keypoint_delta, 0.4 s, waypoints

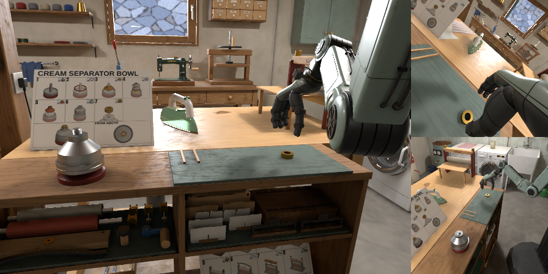R 262 226 848, -1 100 -1, -38 0 92, 77, tips 20 8 149, 27 104 150, 5 104 150, -16 105 146. Camera 1199, 0 30 95, 100 -2 0

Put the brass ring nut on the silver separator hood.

R518551504503499496503500505t500500500i500500500m500500500r500500500
